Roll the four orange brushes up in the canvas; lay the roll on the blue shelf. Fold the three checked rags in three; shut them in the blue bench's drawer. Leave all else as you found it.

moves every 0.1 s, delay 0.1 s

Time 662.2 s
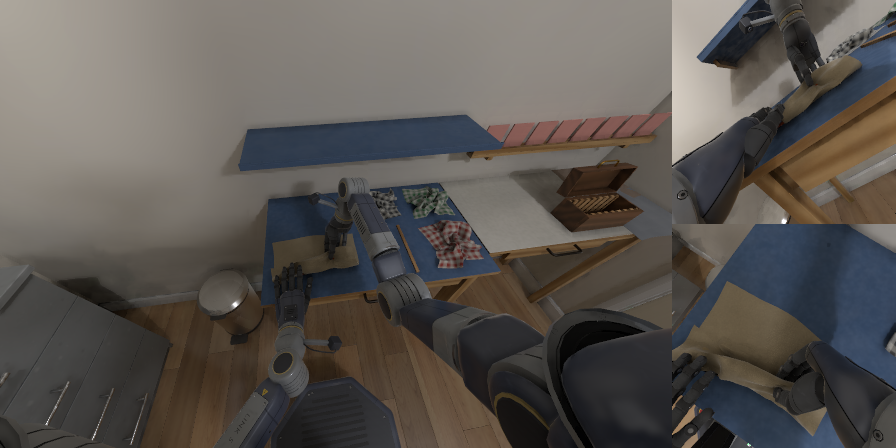C549 R494651353488571430477566571006t515535624i521557625m504556625r487565622l472553609e534614299 L471665320493587549513550414029t556396574i527357597m504347602r482356598l460377585e436626205 E491549

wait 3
L501500499
L501501499
hold
L500500499
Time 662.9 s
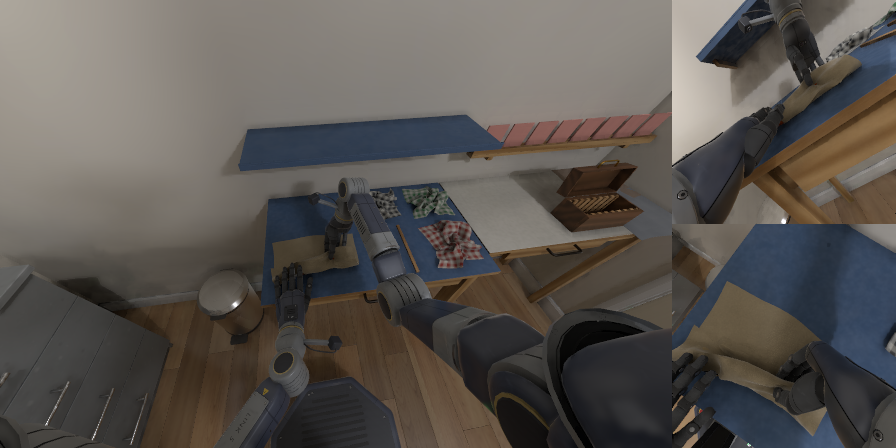C549 R494651353488571430477566571006t515535624i521557625m504556625r487565622l472553609e534614299 L471665320493587549513550414029t556396574i527357597m504347602r482356598l460377585e436626205 E491549

hold
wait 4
L500501499
hold
hold
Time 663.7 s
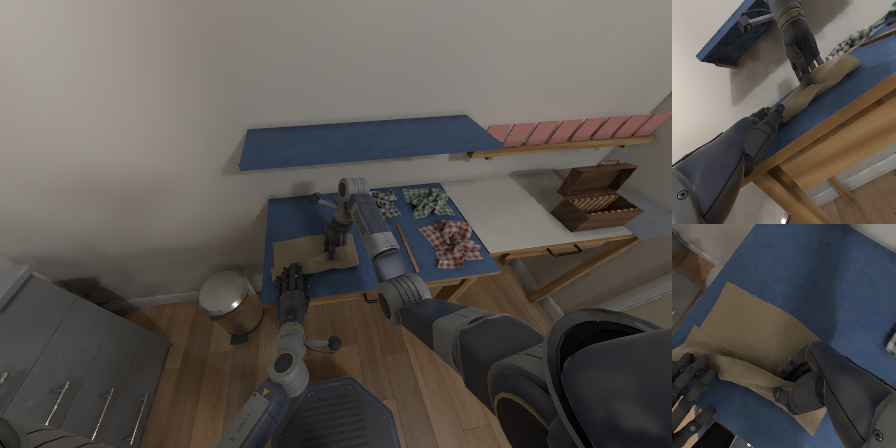C549 R494651353488571430477566571006t515535624i521557625m504556625r487565622l472553609e534614299 L471665320493587549513550414029t556396574i527357597m504347602r482356598l460377585e436626205 E491549

hold
L501501499
L501502499
L500501500
hold
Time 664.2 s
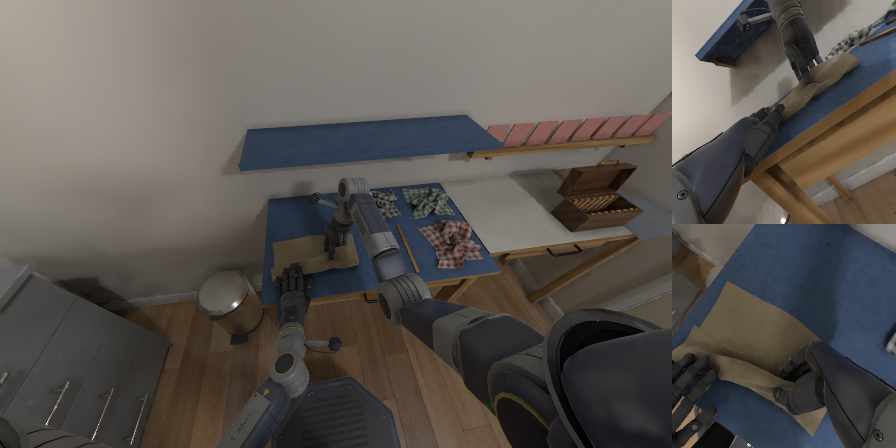C549 R494651353488571430477566571006t515535624i521557625m504556625r487565622l472553609e534614299 L471666320493587549513550414029t556396574i527357597m504347602r482356598l460377585e436626205 E491549

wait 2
L500500499
L501501499
hold
L500500499
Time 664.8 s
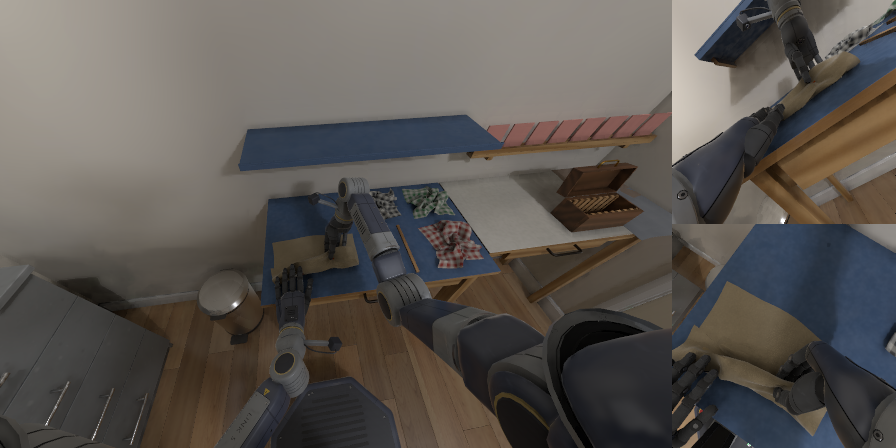C549 R494651353488571430477566571006t515535624i521557625m504556625r487565622l472553609e534614299 L471667320493587549513550414029t556396574i527357597m504347602r482356598l460377585e437626205 E491549

L500500499
hold
hold
L500501499
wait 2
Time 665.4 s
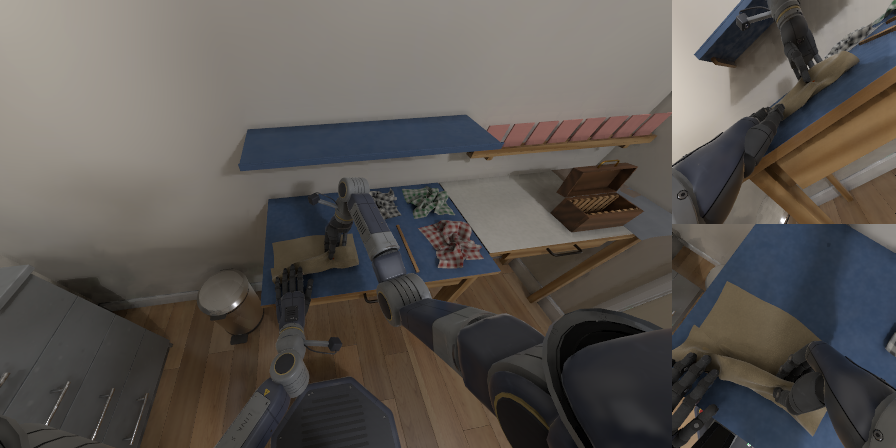C549 R494651353488571430477566571006t515535624i521557625m504556625r487565622l472553609e534614299 L471667320493587549513550414029t556396574i527357597m504347602r482356598l460377585e437626205 E491549

hold
L500501500
L500502500
hold
hold
